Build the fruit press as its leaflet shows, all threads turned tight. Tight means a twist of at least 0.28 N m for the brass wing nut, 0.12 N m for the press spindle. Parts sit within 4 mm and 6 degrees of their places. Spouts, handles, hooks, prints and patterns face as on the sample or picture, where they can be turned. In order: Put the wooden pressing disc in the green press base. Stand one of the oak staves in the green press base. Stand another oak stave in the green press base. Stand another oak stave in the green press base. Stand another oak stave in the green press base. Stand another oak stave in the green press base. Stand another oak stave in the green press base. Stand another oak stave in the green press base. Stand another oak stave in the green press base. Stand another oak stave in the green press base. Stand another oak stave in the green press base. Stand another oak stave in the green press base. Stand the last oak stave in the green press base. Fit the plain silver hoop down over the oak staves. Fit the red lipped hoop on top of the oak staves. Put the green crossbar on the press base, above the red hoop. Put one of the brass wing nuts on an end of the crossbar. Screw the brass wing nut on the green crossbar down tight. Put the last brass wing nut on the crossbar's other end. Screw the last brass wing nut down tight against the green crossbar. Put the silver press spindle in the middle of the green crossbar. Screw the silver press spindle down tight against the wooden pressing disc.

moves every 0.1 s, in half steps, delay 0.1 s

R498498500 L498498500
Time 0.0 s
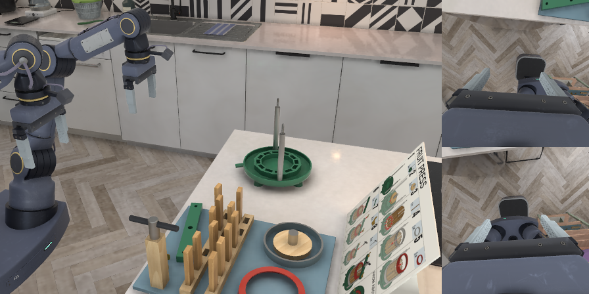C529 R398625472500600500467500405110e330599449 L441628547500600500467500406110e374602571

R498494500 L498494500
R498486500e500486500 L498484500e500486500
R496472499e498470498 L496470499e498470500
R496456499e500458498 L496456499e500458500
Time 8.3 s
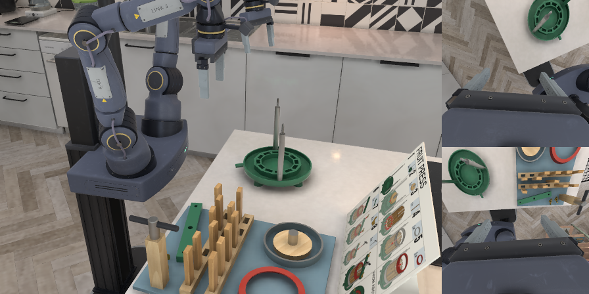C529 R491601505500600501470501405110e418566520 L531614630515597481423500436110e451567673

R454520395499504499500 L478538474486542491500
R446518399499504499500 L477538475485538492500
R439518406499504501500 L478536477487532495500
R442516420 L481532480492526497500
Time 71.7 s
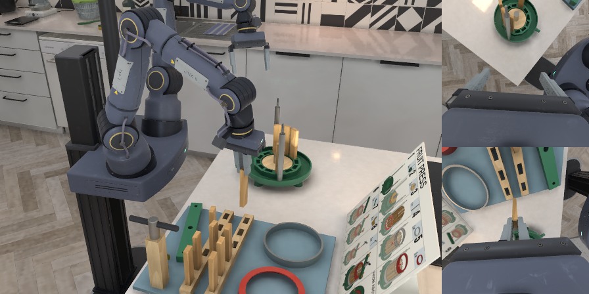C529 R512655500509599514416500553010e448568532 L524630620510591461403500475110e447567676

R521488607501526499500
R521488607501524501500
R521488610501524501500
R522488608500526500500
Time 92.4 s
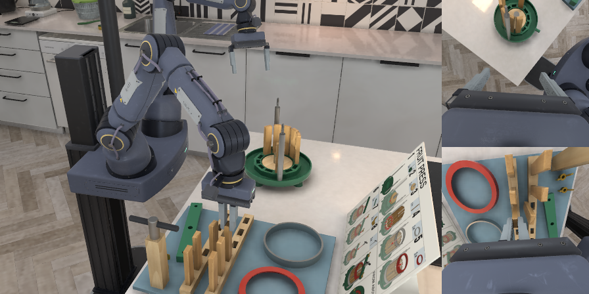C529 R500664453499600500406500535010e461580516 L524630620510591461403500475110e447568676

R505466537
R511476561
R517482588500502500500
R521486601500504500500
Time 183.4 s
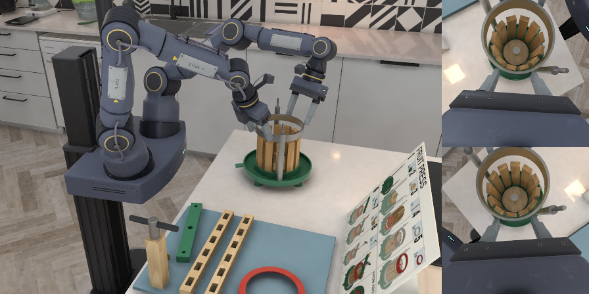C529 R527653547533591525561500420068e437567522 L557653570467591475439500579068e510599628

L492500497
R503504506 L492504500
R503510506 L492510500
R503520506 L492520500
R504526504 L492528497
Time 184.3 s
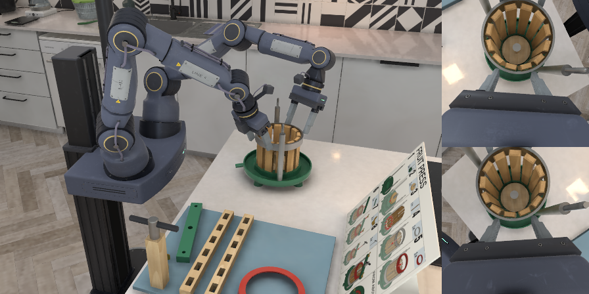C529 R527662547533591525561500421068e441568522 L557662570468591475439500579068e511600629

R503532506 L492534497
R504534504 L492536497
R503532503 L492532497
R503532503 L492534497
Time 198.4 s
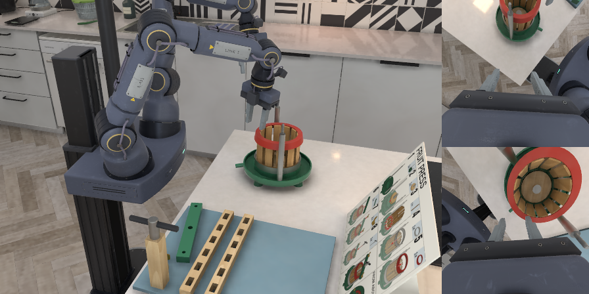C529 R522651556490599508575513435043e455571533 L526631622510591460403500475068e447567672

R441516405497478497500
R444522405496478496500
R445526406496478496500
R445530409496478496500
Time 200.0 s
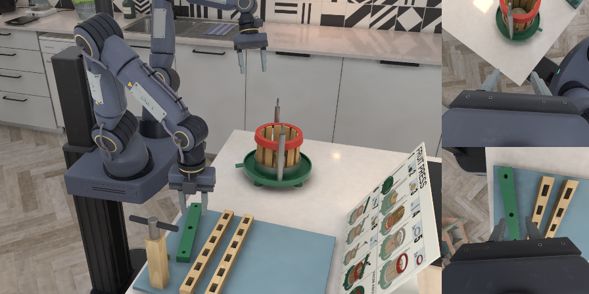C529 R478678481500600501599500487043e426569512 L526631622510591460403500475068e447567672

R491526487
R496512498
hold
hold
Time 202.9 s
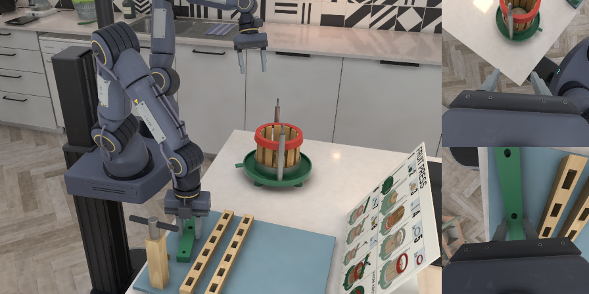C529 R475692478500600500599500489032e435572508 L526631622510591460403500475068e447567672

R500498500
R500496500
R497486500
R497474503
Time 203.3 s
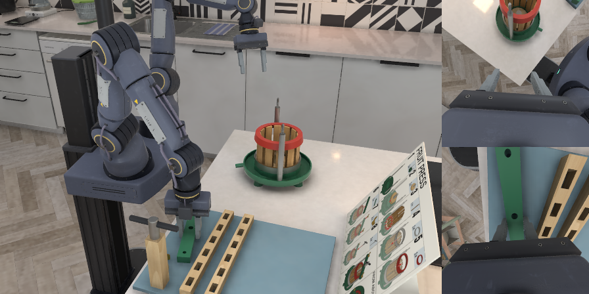C529 R476692478500600500599500489032e435573508 L526631622510591460403500475068e447567672

R498458504
R502446511
R512440530
R521442554
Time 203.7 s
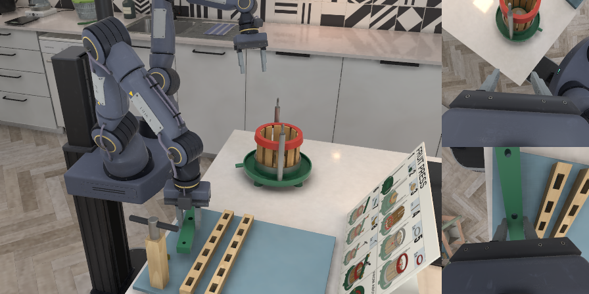C529 R476683479501600500599499489032e430570510 L526631622510591460403500475068e447567672

R531444575
R537444586500498500500
R544444588
R548446584500498500500
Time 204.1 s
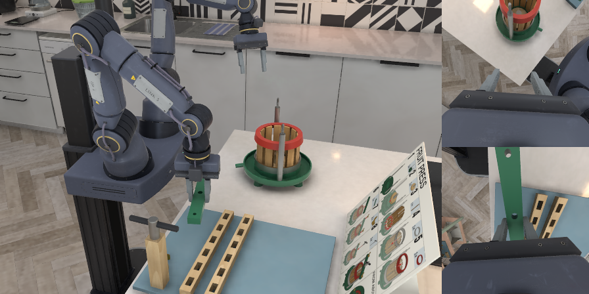C529 R483672495500600499599500489032e423568515 L526631622510591460403500475068e447567672

R555446580
R561444580501496499500
R564444577
R563446573
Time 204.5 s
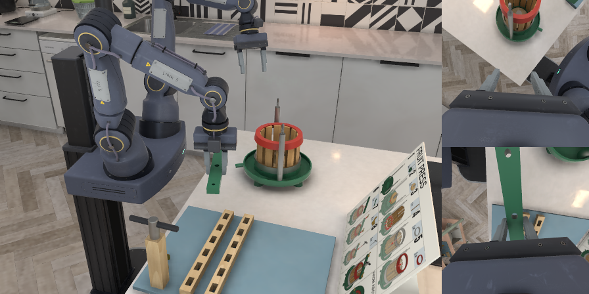C529 R495661511500600499600500491032e424567516 L526631622510591460403500475068e447567672

R565444573500498500500
R568446570500496500500
R571444570
R569446567501498499500
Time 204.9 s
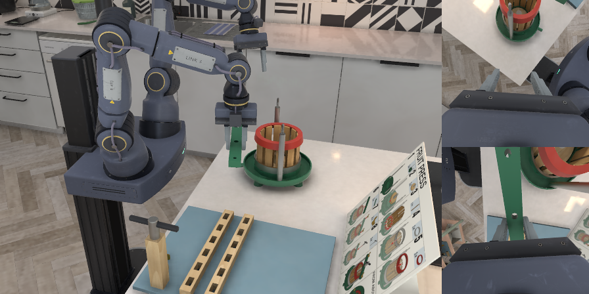C529 R509651526500600499600500493032e433567519 L526631622510591460403500475068e447567672

R570444566501498499500
R571446565
R573444566500498500500
R573446566501496499500
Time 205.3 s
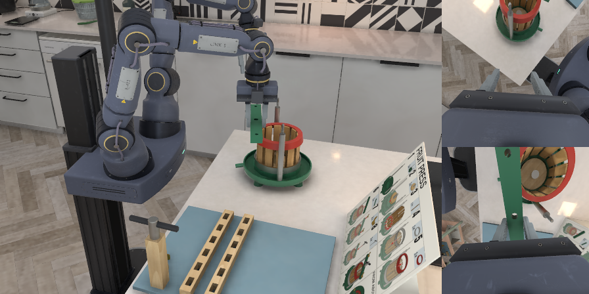C529 R524640539500600499600500494032e446569525 L526631622510591460403500475068e447567672

R569450562
R563458556
R551478546
R536500532
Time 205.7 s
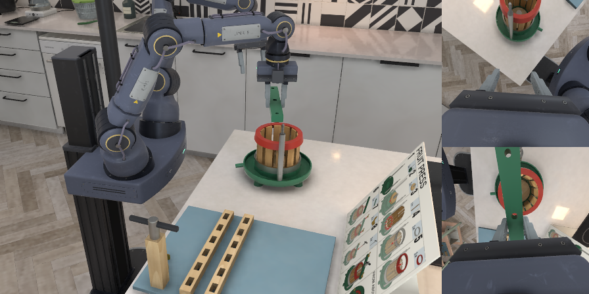C529 R538631552500600500600500496032e460574533 L526631622510591460403500475068e446567672

R519516518e522512521
R505518506
R497512500
R497502497500500500500
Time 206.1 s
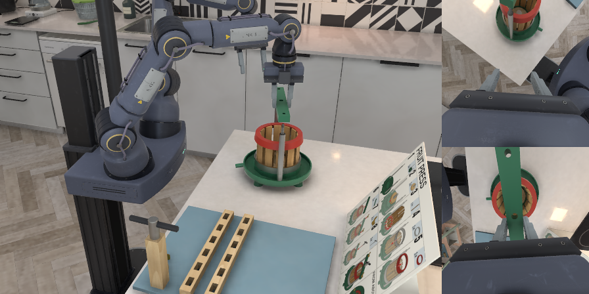C529 R542635555500600500600500496032e465577537 L526631622510591460403500475068e446567672

hold
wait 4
R496496498
hold
hold
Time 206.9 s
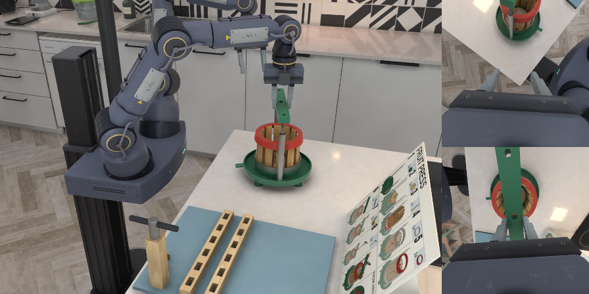C529 R542635555500600499600500496032e465577537 L526631622510591460403500475068e446567672

hold
R497500500
R497506500
R497516500503500500500
R496522498
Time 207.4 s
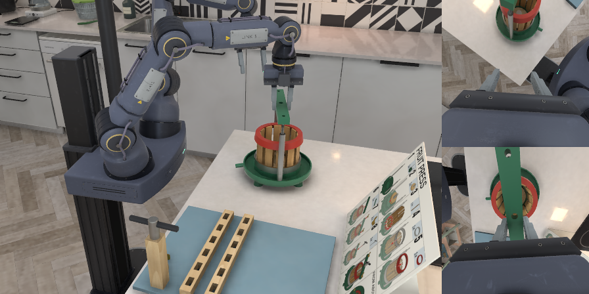C529 R542637555500600499600500496032e465577537 L526631622510591460403500475068e446567672

R496522498
R497518500
R497518500
R497520500
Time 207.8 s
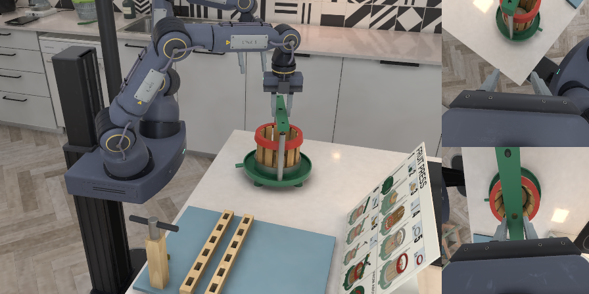C529 R542642555500600500600500496032e465577536 L526631622510591460403500475068e446567672

R497516500
R497510500
hold
hold
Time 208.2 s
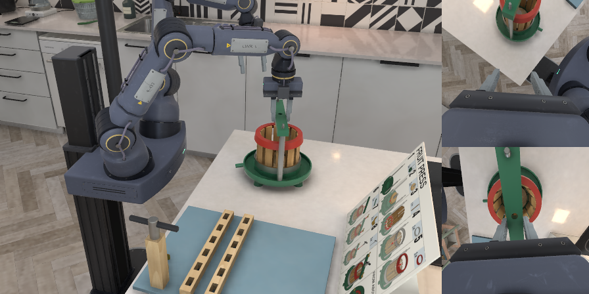C529 R542645555500600500600500496032e466577536 L526631622510591460403500475068e446567672

R497500500501500499518 L497498497500500500460
L497500494
L496500493
L495500491
L493504490
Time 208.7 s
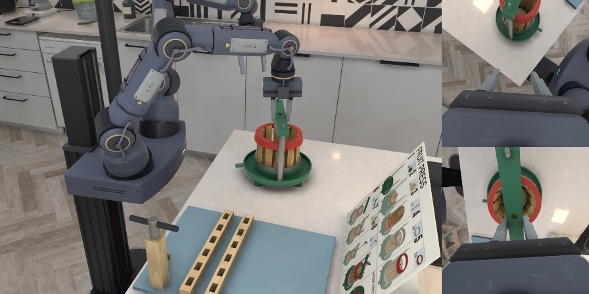C529 R542645555501600500600499496032e466577536 L526632622510591460403500475064e447567672

L492508486500498500500
R497496497500500500500 L491512481500496500500
R497494497 L491512478500496500500
R497488500 L491516476500494500500
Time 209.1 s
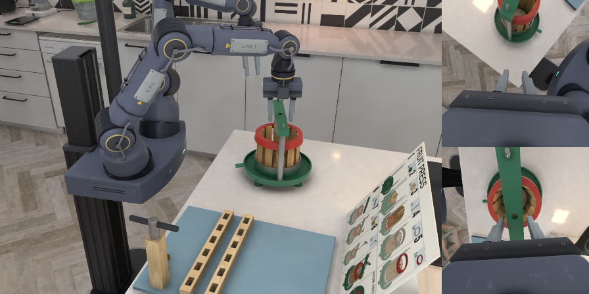C529 R542645555500600501600500496050e466577536 L525633619511591460403500474028e447567672

R496478498 L491518473500490500500
R490466493 L490522469500486500500
R482458481500502500500 L488522467500482500500
R465460459500512500500 L487524466500478500500
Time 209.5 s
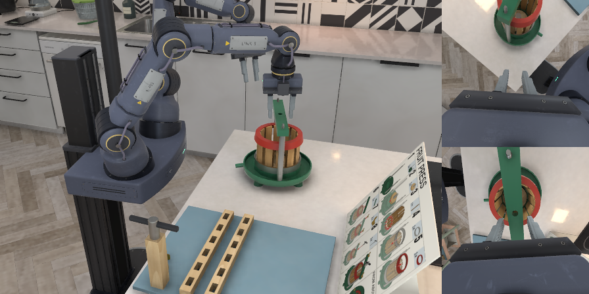C529 R541642554500600500600500496050e465577535 L524637614513591461405500468028e447567671

R445464439500524500500 L487524466501478499500
R437474427500542500500 L488524464501478499500
R437482427500556500500 L488526464500476500500
R443492433500564500500 L488526464500474500500
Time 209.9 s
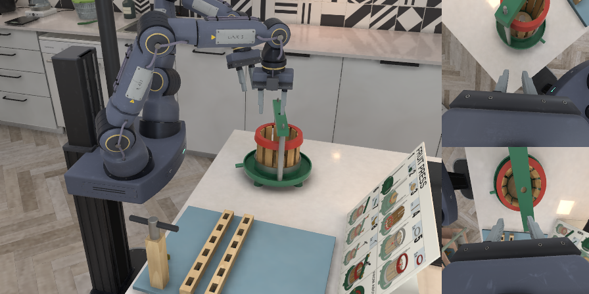C529 R532635543501600500598499479050e454572530 L521643607519591464411500454028e449567671

R447498440500564500500 L488526464500474500500
R448506442500564500500 L488524467500474500500
R448510442500566500500 L488526467500474500500
R448514442501566501500 L487526466500474500500
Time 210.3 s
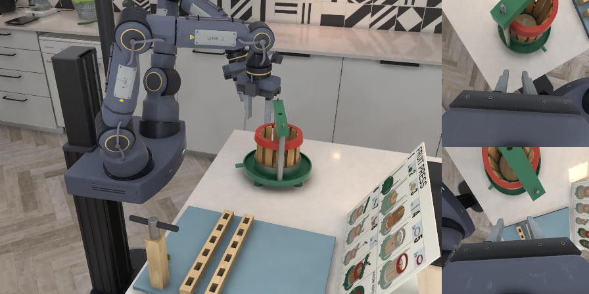C529 R521634530501600500579499438050e443568525 L520648599525592469421500438028e453567669

R450516443501566501500 L488526467501474501500
R448520442500568500500 L490526466499474501500
R451522445500566500500 L488526467499474501500
R449524446500564500500 L487526468500474500500
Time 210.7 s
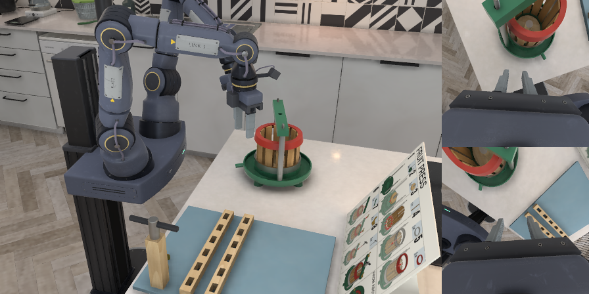C529 R511638518501600500541500409050e433566522 L518654592530592474434500425028e459567665

R452526446499564501500 L488524467500476500500
R451528445499566501500 L487526466500474500500
R452528446500566500500 L488526467500474500500
R452528446500566500500 L487526468500474500500
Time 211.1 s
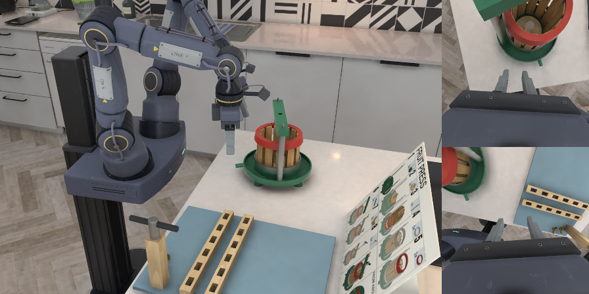C529 R501644507500600500496500400050e426566519 L515659585534592480448500414028e465566657

R451530447500566500500 L488526467500474500500
R451532447500566500500 L488526467499474501500
R454532448500566500500 L488526467499474501500
R455532449500566500500 L488524470500476500500
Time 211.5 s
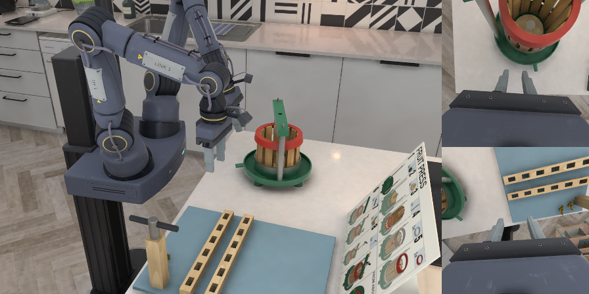C529 R492650495501600500450500413050e420566518 L513665578536592486465500406028e470567646

R454534450500566500500 L487526468500476500500
R452534449500566500500 L487526468500476500500
R454534448500566500500 L487526468499478501500
R455534449500566500500 L487524471499482501500
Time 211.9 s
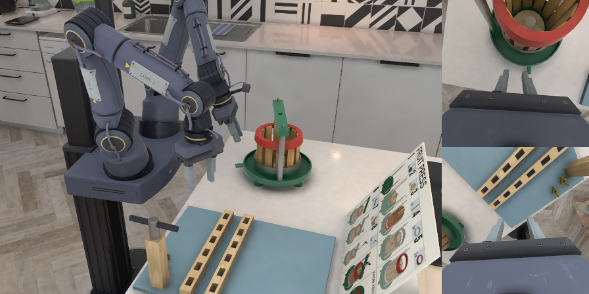C529 R483657485500600500416500445050e418567517 L511671571538592493482500402028e472568634

R455534452500564500500 L490520474500486500500
R455534452500564500500 L489518477500490500500
R452536449500566500500 L489516477500494500500
R450538443500564500500 L491516481500496500500
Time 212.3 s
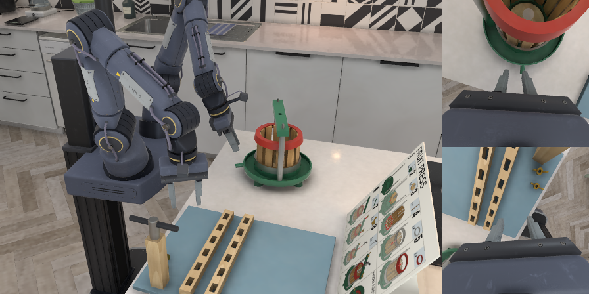C529 R473665474500600500401501490050e420567516 L509675565538593497493500400028e473570625

R445542439499558501500e546506490 L493514484500496500500
R448548442499542501500 L496510490
R458550455499524499500 L497508494
R471544472499510499500 L496506496
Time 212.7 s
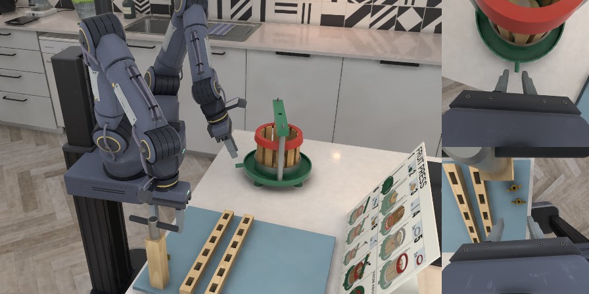C529 R463674461500600500404500529050e429568514 L508679561538593499496500400028e474572619

R488530490 L494506497
R497514500499500501500
hold
R497498503500500500500
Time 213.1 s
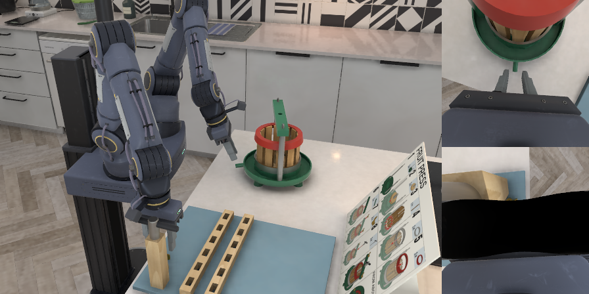C529 R460681457500600500406500534050e434571511 L507680560538593498496500400028e474572618

R497498503 L499498501
hold
hold
hold
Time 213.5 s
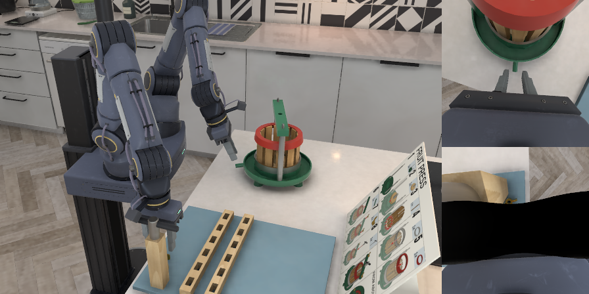C529 R459682457500600500406500534050e434571510 L507680560538593498496500400028e474572617

R500496506
R501496507 L498498504
hold
hold
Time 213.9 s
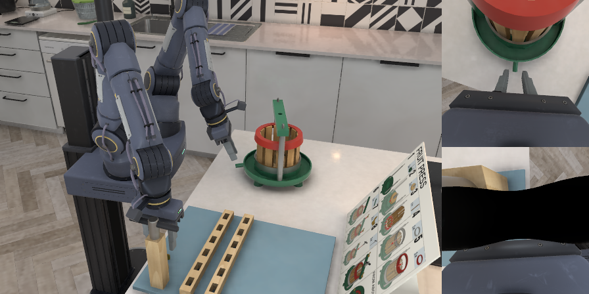C529 R460681458500600500406500534050e434571511 L507680560538593498496500400028e474572618

L500500503
hold
L500504503
R499504501 L504514502
R499512501 L507526502499500501500
R499522501 L511536500
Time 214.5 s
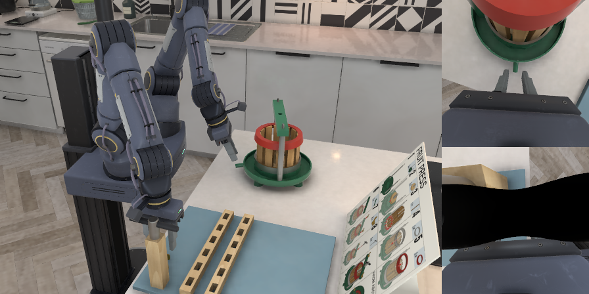C529 R460682458500600500406500534050e434571511 L508681560538593498495500400028e474573617

R500530503 L513540502
R500532503 L513534502
R499530501 L510524502
R497520503
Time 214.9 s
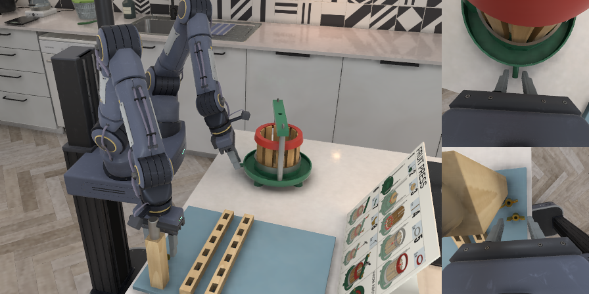C529 R460688458500600500406500534050e438573508 L511689560537593498496500400028e477576612

R497512503 L500502503
hold
hold
hold
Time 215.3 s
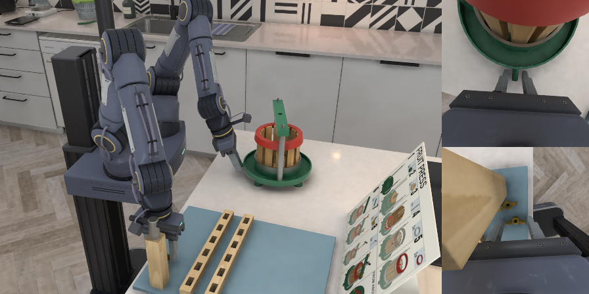C529 R460691458500600500406500534050e440574507 L511691560537593498496499400028e477577611

R500498503500500500460 L497498503500500500472
R500500503500500500460
R500500503500500500460
hold
hold
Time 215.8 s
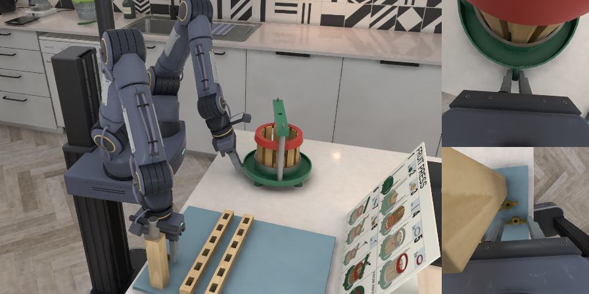C529 R460691458500600500406500534050e440574507 L511690560537593498496500400013e477576611

R499498501500500500490
R499496501500500500490
R497494503499500499490
R497484503
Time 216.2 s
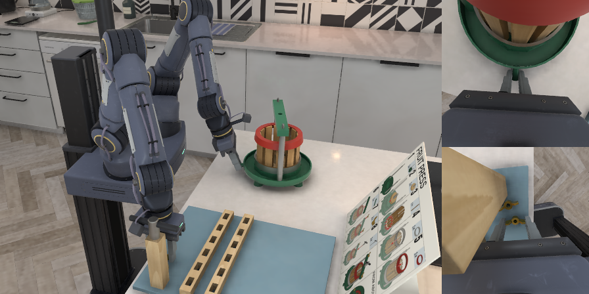C529 R460691458500600500406500534041e440574507 L511690560537593498496500400013e477576611

R498474504
R501464504
R505456511
R516454529500496500500
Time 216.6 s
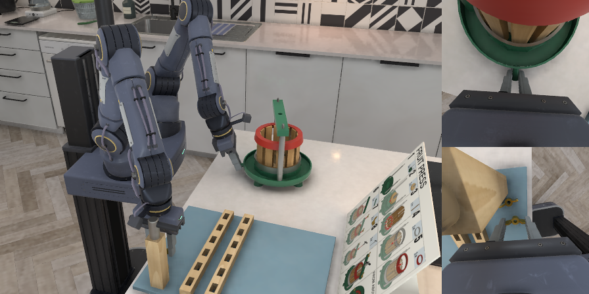C529 R460686458501600500406501534041e437572509 L511690560537593498496500400013e477576611

R531458551500492500500
R544462574501484501500
R554460587500472500500
R559460593500458500500
